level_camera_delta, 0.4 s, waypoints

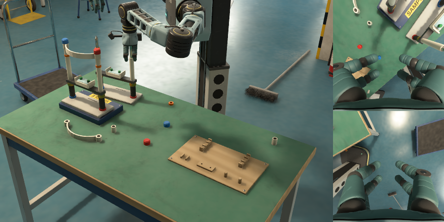R -396 735 2307, 0 100 0, -50 0 87, 29, tips 18 -23 131, 19 23 131, -19 23 131, -19 -22 131. L -154 747 1634, -1 100 1, -3 -1 100, 36, tips 18 26 111, 19 -26 111, -19 -26 110, -19 26 110. Base. Camera 1787, 0 52 85, 100 0 0

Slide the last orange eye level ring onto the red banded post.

R500501502500500500501i500500500m500500500r500500500 L500499503500500500500t500500500i500500500m500500500r500500500 B417431591
